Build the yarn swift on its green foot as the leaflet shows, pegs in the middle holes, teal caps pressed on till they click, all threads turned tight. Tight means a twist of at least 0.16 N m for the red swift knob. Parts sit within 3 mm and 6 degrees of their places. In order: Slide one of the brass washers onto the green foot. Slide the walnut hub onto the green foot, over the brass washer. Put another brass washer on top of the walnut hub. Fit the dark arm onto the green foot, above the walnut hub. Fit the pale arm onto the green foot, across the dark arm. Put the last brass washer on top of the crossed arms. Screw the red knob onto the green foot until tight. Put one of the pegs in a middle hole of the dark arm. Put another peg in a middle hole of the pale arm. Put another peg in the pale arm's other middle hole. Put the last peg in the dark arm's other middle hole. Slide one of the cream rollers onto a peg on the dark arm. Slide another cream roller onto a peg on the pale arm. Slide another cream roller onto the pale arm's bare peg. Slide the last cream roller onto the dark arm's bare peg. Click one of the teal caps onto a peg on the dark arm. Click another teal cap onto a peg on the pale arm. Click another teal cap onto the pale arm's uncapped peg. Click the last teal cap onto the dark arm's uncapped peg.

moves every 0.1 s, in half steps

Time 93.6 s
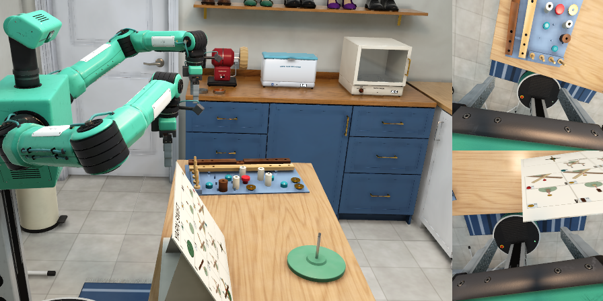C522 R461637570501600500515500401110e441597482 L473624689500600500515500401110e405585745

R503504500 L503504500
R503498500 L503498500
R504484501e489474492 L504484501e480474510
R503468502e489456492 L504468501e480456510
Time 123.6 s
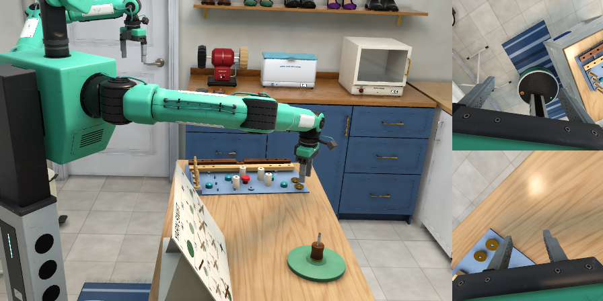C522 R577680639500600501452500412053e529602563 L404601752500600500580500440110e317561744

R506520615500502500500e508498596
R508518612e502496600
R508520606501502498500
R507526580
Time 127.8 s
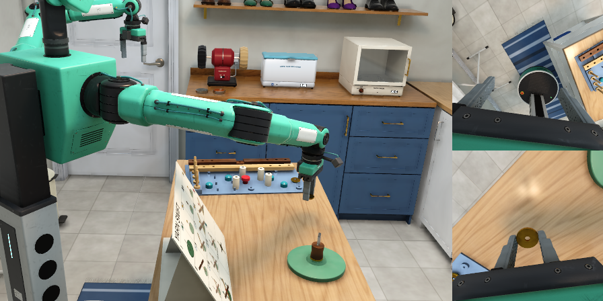C522 R575682604501600501451501413036e522602539 L404601752500600500580500440110e317561744

R501482396
R501484396
R501484396
R501484396e441500415
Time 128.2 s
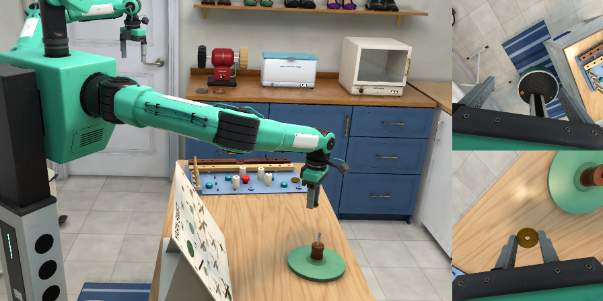C522 R575678581501600501451501413036e513600522 L404601752500600500580500440110e317561744

R502484398500500503500e439504421
R501484396e437506425
R501484396e436508429
R500486397
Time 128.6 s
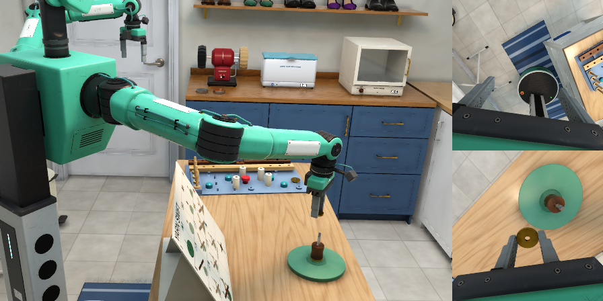C522 R574673559500600501451501413036e503602509 L404601752500600500580500440110e317561744

R501496403
R502506411
R502524441
R503534472
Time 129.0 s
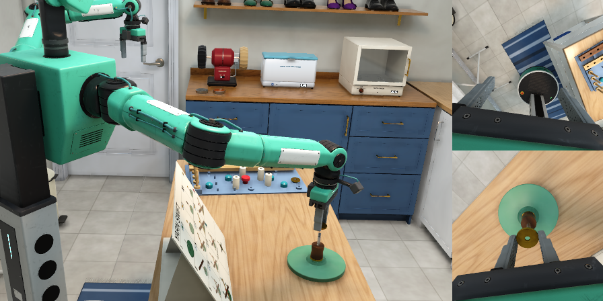C522 R573675543500600501451501413036e496602502 L404601752500600500580500440110e317561744

R505526494
hold
R503506502
hold
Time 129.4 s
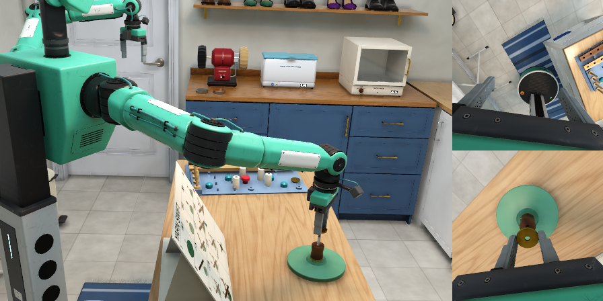C522 R573677543500600501451501413036e496602503 L404601752500600500580500440110e317561744

hold
R503510502
R503514502
R503518502
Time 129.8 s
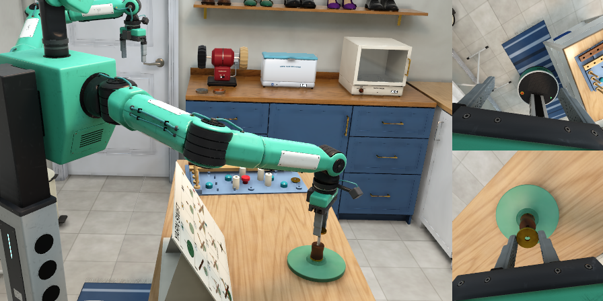C522 R573678543500600501451501413036e496602503 L404601752500600500580500440110e317561744

R503518500
R503516500
R504516501
R504514501
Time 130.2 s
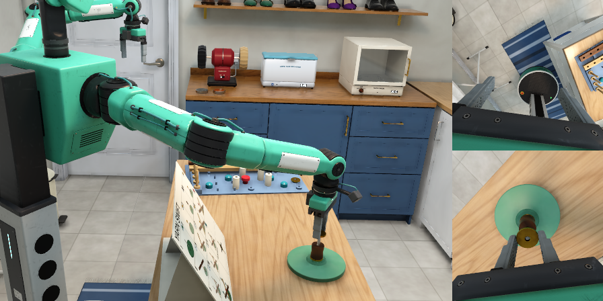C522 R573680543500600501451501413036e497602503 L404601752500600500580500440110e317561744

hold
hold
hold
R503524500
R504542501e484506488
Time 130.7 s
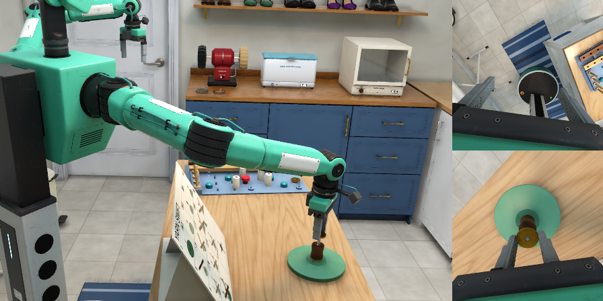C522 R573682543500600501451501413036e497602504 L404601752500600500580500440110e317561744

R504544501
R503538502500500500516
R502524501
hold
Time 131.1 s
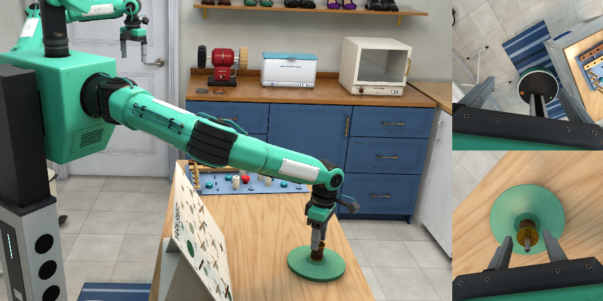C522 R573689543501600501451501413052e499602505 L404601752500600500580500440110e317561744

hold
R504506501
hold
hold
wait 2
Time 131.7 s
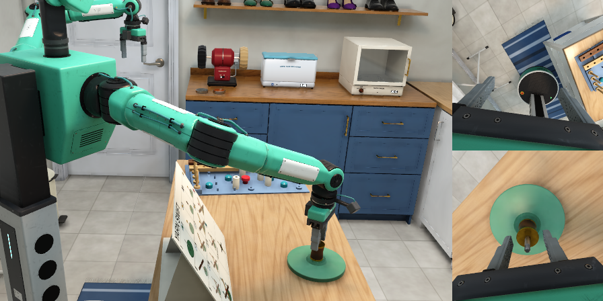C522 R573689543501600501451501413052e499602505 L404601752500600500580500440110e317561744

R504476501
R504446505
R496428525502498501500
R491426548502496501495
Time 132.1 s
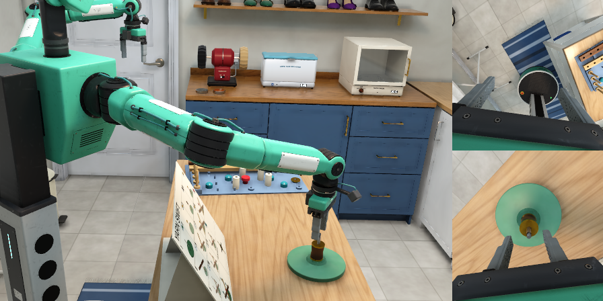C522 R572678545501600501451501413052e496602503 L404601752500600500580500440110e317561744

R485448579499492502500e490506493
R478478602499490502500
R477502613499488502500
R475512612500488500500
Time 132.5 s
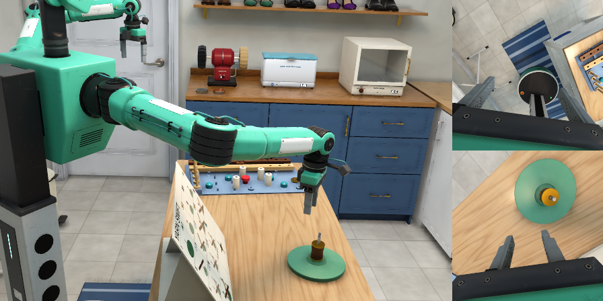C522 R568670564500600501457501409047e500602507 L404601752500600500580500440110e317561744

R474514613502488501500
R474514611502488501500
R475514612502488501500
R474514611500488500500
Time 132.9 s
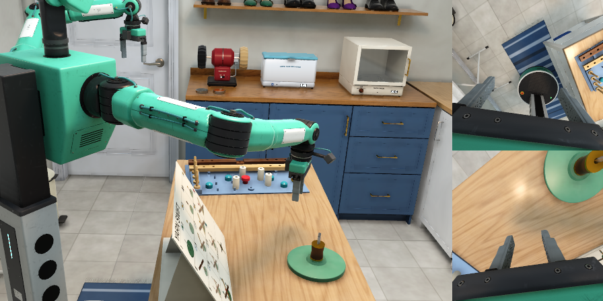C522 R562672588500600501466501406047e509600517 L404601752500600500580500440110e317561744

R475514612500488500500
R474514613502488501500
R474514613502490501500
R474512613500490500500
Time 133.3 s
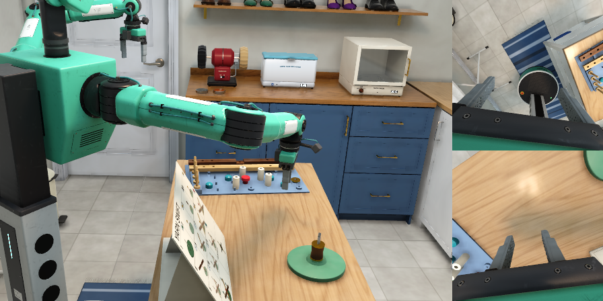C522 R556674612500600501474501404047e519601532 L404601752500600500580500440110e317561744

R475514609500488500500e534494574
R475514612502488501500e532492580
R474512613502488501500e527494583
R474512611500488500500e523496585
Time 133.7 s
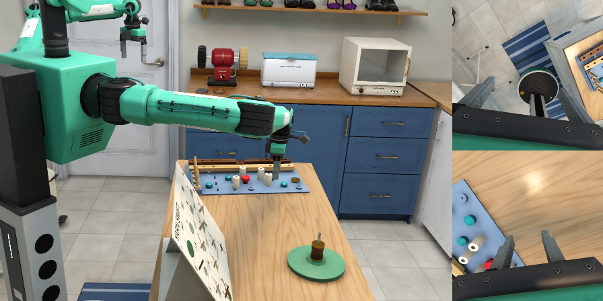C522 R550676636500600501482501402047e526601551 L404601752500600500580500440110e317561744

R474512611500488500500
R475514612500488500500
R474514613502488501500
R474514613502488501500
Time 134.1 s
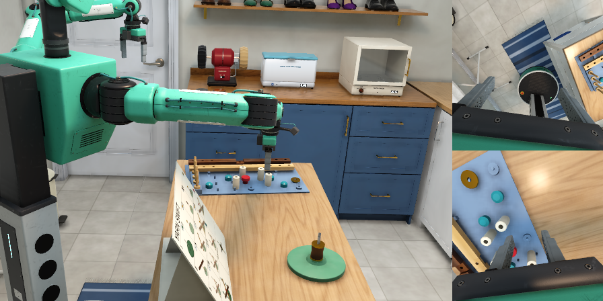C522 R544678660500600501491501400047e530602572 L404601752500600500580500440110e317561744

R475514612500488500500
R475512612501488498500
R474512613501488498500e486494605
R473514612500488500500
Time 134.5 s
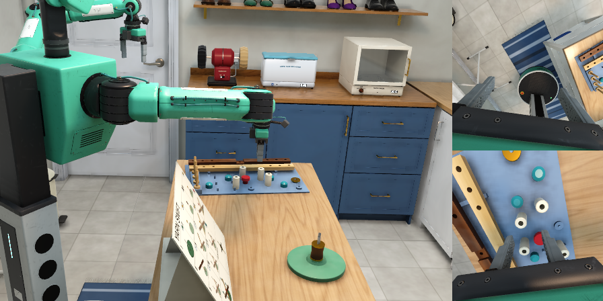C522 R538680684500600501500501400047e528604595 L404601752500600500580500440110e317561744

R474512613500488500500
R475512612501490498500
R475514609501490498500
R477516603502490501500
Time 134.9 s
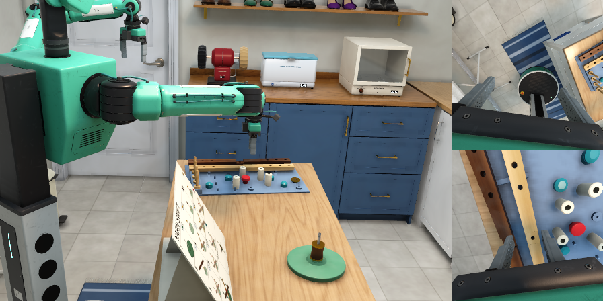C522 R532682707500600500508500400047e521608618 L404601752500600500580500440110e317561744

R482522580502492501500
R491528551501494498500
R500522523
hold
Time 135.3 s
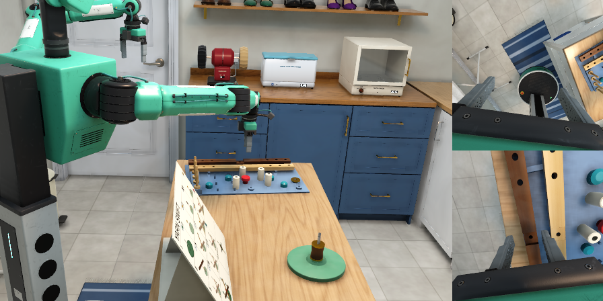C522 R529685720500600501512501401047e514612631 L404601753500600500580500440110e317561744

hold
hold
hold
R502504504
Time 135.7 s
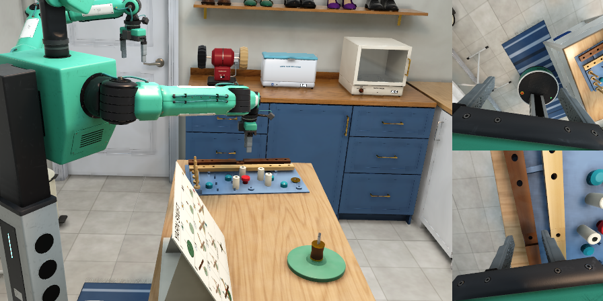C522 R529685719501600501512501401047e514612630 L404601752500600500580500440110e317561744

hold
R502502504
hold
hold
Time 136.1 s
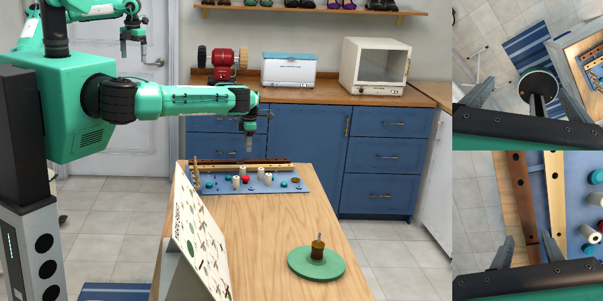C522 R529685720501600501512501401047e514611631 L404601752500600500580500440110e317561744

R503504502
hold
R503514502
R501534498
R500554497
R501564498
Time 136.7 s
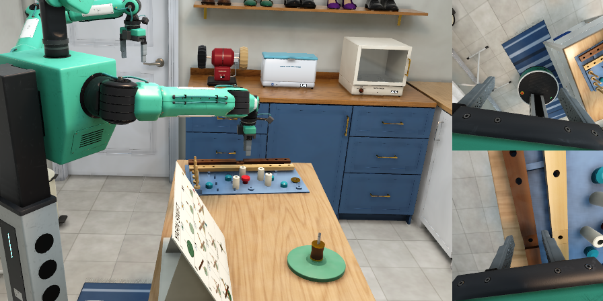C522 R528691719501600501512501401047e513614631 L404601752500600500580500440110e317561744

R504560501
R504552501
R503536502
hold
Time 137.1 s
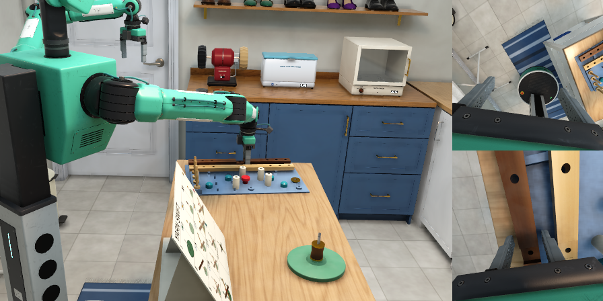C522 R528701719500600501512501401047e511620633 L404601752500600500580500440110e317561744

hold
R503504502500500500460
R504506501500500500460
R503506502499500502465
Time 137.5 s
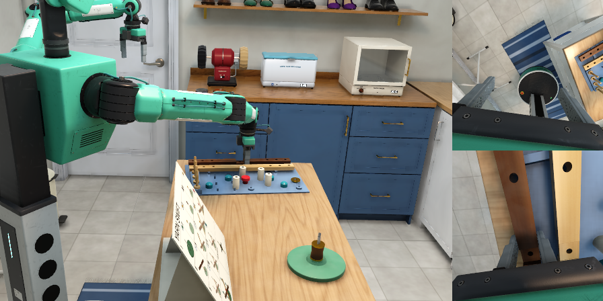C522 R528701719501600501512501401031e511620633 L404601752500600500580500440110e317561744

hold
R503506502
hold
hold
R504476501
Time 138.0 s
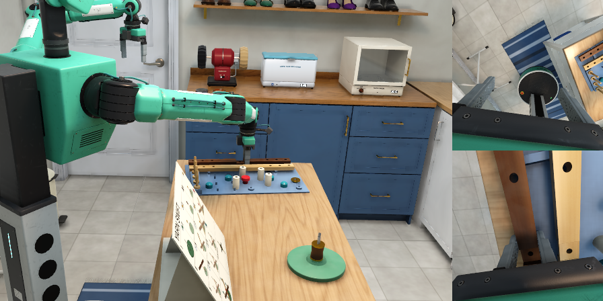C522 R528701719501600500512500401031e511620633 L404601752500600500580500440110e317561744

R506448495
R517428470502508501500
R524434438502518501500
R534452413502524501500e556446407
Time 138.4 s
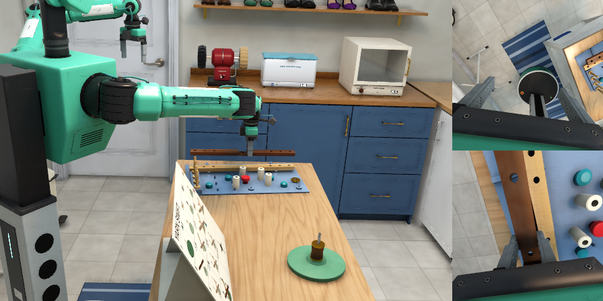C522 R531686710501600502504502400031e518612623 L404601752500600500580500440110e317561744

R539476399499526502500e548456401
R540490395498528503500e539466402
R538494393499530502500
R539494392499530502500
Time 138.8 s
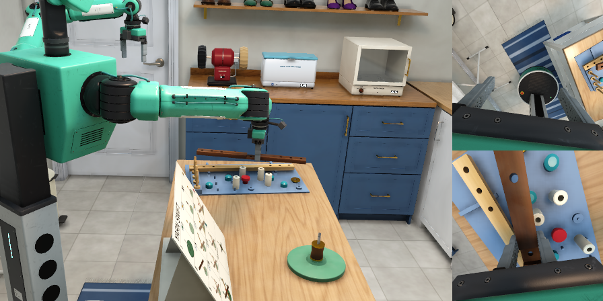C522 R539683688501600501483502402031e527606601 L404601752500600500580500440110e317561744

R539494392499528502500
R540492395499528502500
R541494393499530502500
R540494395500530503500
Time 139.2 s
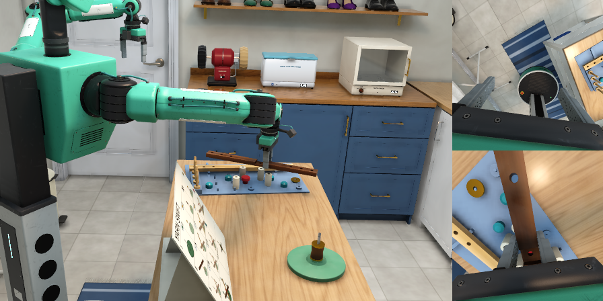C522 R546681664501600501462501408031e530604579 L404601752500600500580500440110e317561744

R540494395502528501500
R537494395500528500500
R537494395499528502500
R538494396499528502500
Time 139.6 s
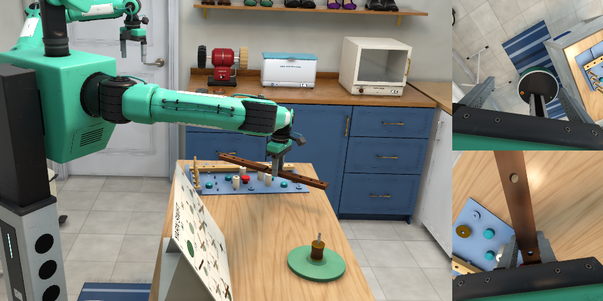C522 R554679641500600502443502418031e528603558 L404601752500600500580500440110e317561744

R540494395499528502500
R540494395499528502500
R538494393500528500500
R536494392500530500500
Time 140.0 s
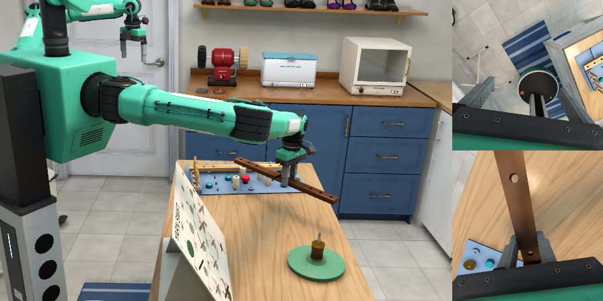C522 R561677618501600502427502431031e523602540 L404601752500600500580500440110e317561744

R535492394500530500500
R532492394499528502500
R532494391499528502500
R529494392500528500500e452500421
